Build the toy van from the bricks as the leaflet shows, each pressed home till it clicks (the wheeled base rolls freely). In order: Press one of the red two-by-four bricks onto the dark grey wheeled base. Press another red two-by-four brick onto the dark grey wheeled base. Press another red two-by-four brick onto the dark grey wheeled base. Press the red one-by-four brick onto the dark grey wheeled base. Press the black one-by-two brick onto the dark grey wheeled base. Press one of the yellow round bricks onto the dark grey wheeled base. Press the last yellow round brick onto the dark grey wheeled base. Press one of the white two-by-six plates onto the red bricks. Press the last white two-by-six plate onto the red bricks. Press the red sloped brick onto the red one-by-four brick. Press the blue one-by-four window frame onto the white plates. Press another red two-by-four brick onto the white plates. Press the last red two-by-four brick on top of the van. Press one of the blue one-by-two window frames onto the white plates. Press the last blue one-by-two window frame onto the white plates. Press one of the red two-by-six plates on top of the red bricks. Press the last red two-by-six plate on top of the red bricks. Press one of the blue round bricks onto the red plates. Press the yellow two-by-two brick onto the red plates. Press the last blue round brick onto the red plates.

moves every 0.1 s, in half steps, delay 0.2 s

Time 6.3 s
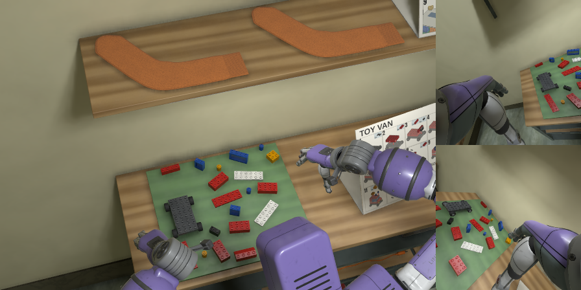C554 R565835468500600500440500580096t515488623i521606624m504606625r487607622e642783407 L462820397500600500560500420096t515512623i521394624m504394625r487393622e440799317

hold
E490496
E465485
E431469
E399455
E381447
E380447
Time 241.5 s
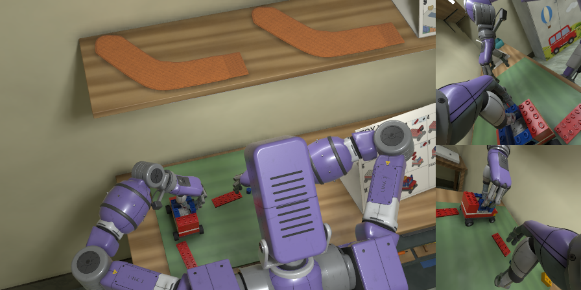C554 R521869470500600500422500562075t515502624i524591625m506592625r490540566e610791464 L477868462504600501404504474011t515467624i524440625m507441625r490458556e420825392

L500510500
Lt502488497i498507498m499507497r500499499
hold
hold
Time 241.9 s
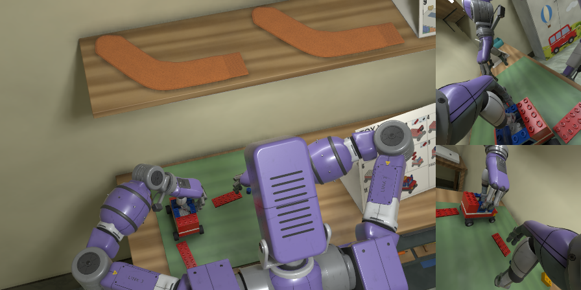C554 R521869470500600500422500562075t515502624i524591625m506592625r490540566e610791464 L477869462504600501404504474011t516467624i523441625m507441625r490457556e420826392

hold
hold
L500504500t502483494i499508497m499508496
L500506500t502482494i499509497m499509496
L500508500t502481494i499510497m500510496
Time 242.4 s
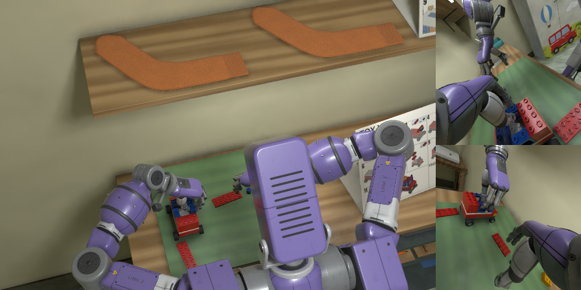C554 R521869470500600500422500562075t515502624i524591625m506592625r490540566e610791464 L477869462504600501404504474011t515467624i523441625m506441625r490457555e420826392

L500512500
L500514500
L499512502
L500512500
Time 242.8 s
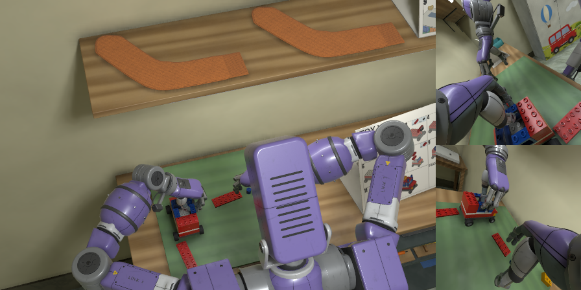C554 R521869470500600500422500562075t515502624i524591625m506592625r490540566e610791464 L477870462504600501404504474010t516467624i524442625m507442625r490457555e420826392

hold
L500506500
L500504500
L500502500
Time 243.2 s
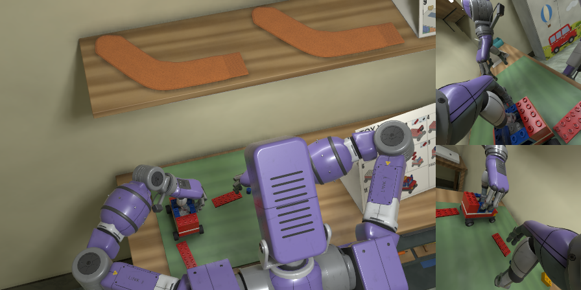C554 R521868470500600500422500562075t515502624i524591625m506592625r490540566e610791464 L477870462504600501404504474010t516467624i524442625m507442625r490457555e420827392

hold
L500504500
hold
Lt503478492i498510496
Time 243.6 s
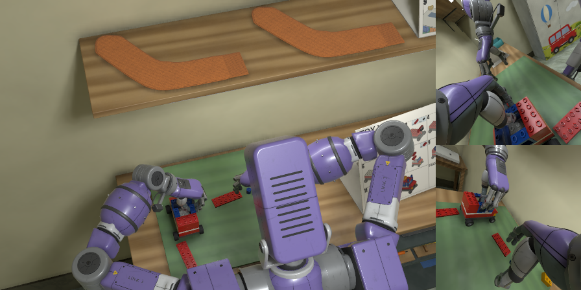C554 R521869470500600500422500562075t515502624i524591625m506592625r490540566e610791464 L477870462504600501404504474010t516467624i524442625m507442625r490457555e420826392

L500506500t503477491m498510495
L500508500t503476491
L500510500
L500514500
L500516500
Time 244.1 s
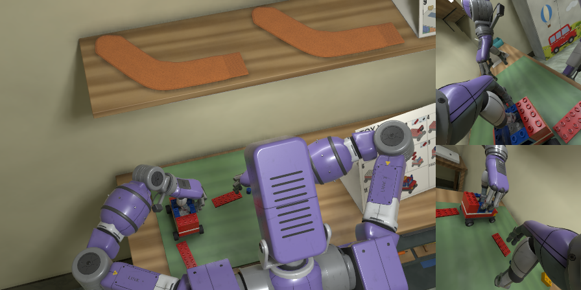C554 R521868470500600500422500562075t515502624i524591625m506592625r490540566e610791464 L477870462504600501404504474010t516467624i524442625m506442625r490457555e420827392

L500520500
hold
L500516500
L500506500
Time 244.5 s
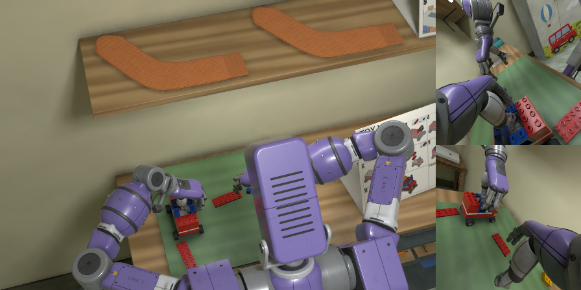C554 R521868470500600500422500562075t515502624i524591625m506592625r490540566e610791464 L477871462504600501404504474009t516467624i524442625m505443624r490457555e421827392

L498490499t501480492m500510496
L498490499
hold
hold
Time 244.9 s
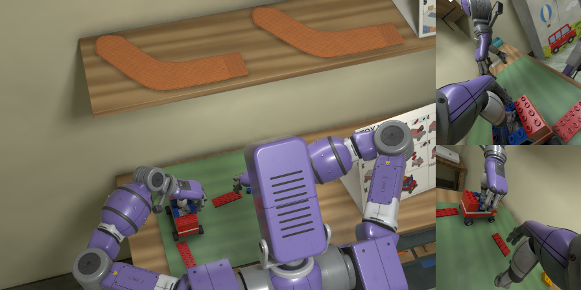C554 R521869470500600500422500562075t515502624i524591625m506592625r490540566e610791464 L477871462504600501404504474005t516463623i523444624m506442624r490457555e421827392

Li498510496m500511495
hold
hold
hold
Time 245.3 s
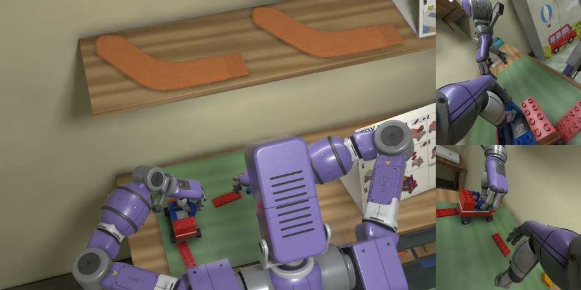C554 R521868470500600500422500562075t515502624i524591625m506592625r490540566e610791464 L477871462504600501404504474004t516462623i523444624m507443624r490457555e421827392

Lt502479491i498512495m498513494
L500502500i498511495m498512494
Lt500493498i499504499m500504498
Lt500501500i500499500m501499500
Lt500502500i500498500m501498500
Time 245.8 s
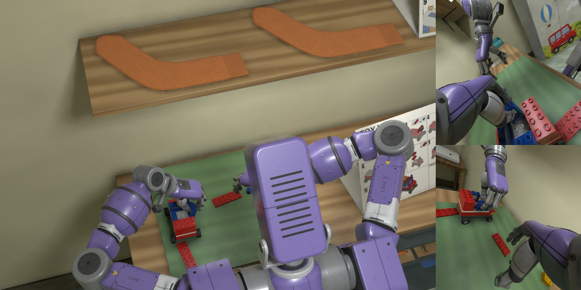C554 R521869470500600500422500562075t515502624i524591625m506592625r490540566e610791464 L477871462504600501404504474003t516462623i523444624m506443624r490457555e421827392

Lt500502500i500498500m500498500
Lt500502500i500498500m500498500
Lt500506500i500494500m500494500r500501502
Lt500508501i501492500m500492500r500501505
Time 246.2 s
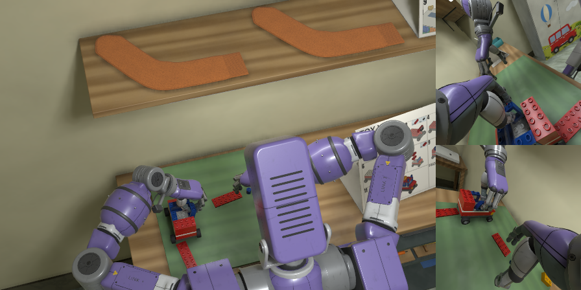C554 R521869470500600500422500562075t515502624i524591625m506592625r490540566e610791464 L477871462504600501404504474009t516465623i523441625m507440625r490457555e421827392

Lt500507501i501493501m499494500r500501505
Lt499505501r500501505
L500498500i500498501r500501505
L500478500i500499500m500499500r500501504
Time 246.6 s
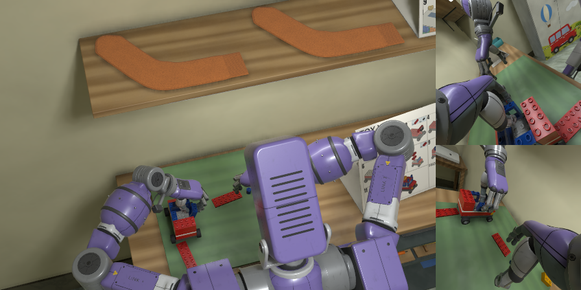C554 R521869470500600500422500562075t515502624i524591625m506592625r490540566e610791464 L477871462504600501404504474024t516472624i524433625m507433625r490458560e421827392

R496500499 L499456502500498500500t500501500r500501503
R475496493500504500500 L494444515499486502500r500501502e497474503
R448490485500510500500 L485448531499472502500e498472506
R419482479500514500500 L474460547499466502500e502478513
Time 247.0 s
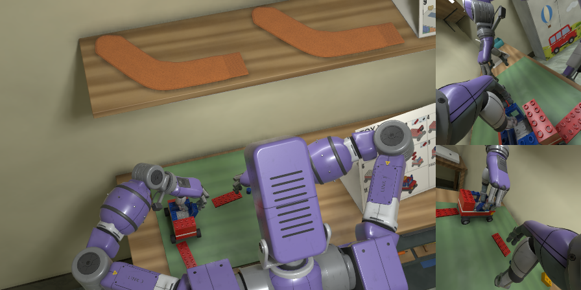C554 R519868470500600500422500563075t515502624i524591625m506592625r490540566e608791465 L477864463503600501405504470027t515474624i524432625m507432625r490460565e420824392

R399476475500518500500 L469472558499464502500e505486518
R392474471500520500500 L470482562499464502500e508488523
R390474471502520501500 L470486562499464502500
R394476472502518501500e380490482 L468490562499466502500
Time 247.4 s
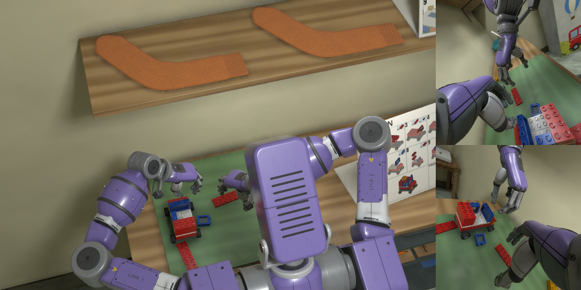C554 R500864465501600499431501572075t515502624i524591625m506592625r490540566e585787467 L471857474502600501415502447028t515474624i524432625m507432625r490460566e421821396

R396482470500518500500e386496476 L467492563499466502500
R417494476500512500500e411502477 L471494556499474502500
R440506483499506502500e437508482 L479494546499484502500
R473508494501502502500e471506492 L488496526
